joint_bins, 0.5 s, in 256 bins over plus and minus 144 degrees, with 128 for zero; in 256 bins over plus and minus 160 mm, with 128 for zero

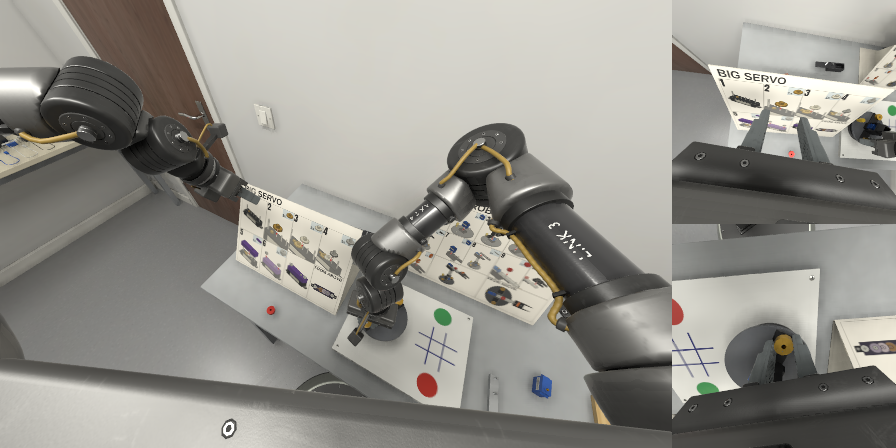R joints 92 -4 -130 121 -53 -18 -136, 322 -61 89, 0 1 -100, 25 97 1, 25. L joints 116 53 -106 130 -64 -7 -42, 508 256 355, 43 -25 -87, -50 -87 0, 40. Torso joints 834. Base. Head 5 50. Camera 127 7 726, 64 6 -77, 9 -100 0

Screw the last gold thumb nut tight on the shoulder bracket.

126 130 131 128 124 127 183 0 128 128 128 128 128 128 128 92 129 128 128 128 128 128
